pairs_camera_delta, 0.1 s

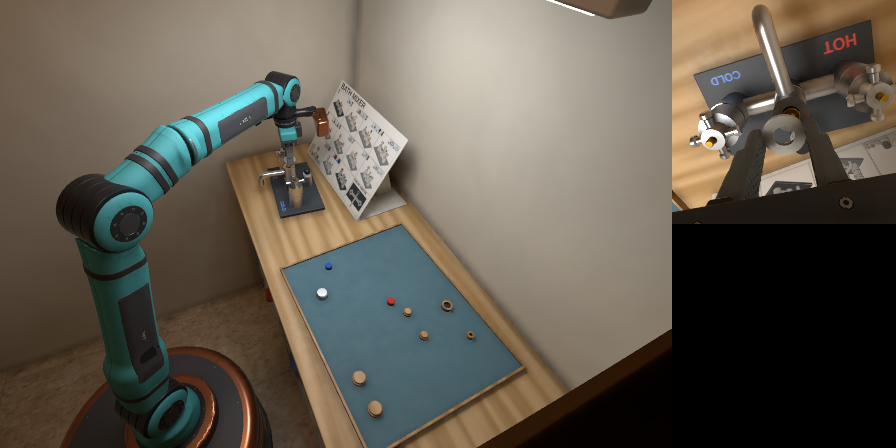R -149 -214 1136, 0 69 72, -24 -70 67, 36. Camera 825, 0 -69 -73

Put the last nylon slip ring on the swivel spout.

position x=-5 y=+2 z=+13 rotation rx=+0.0 ry=-2.1 rz=-2.1 grip=-10
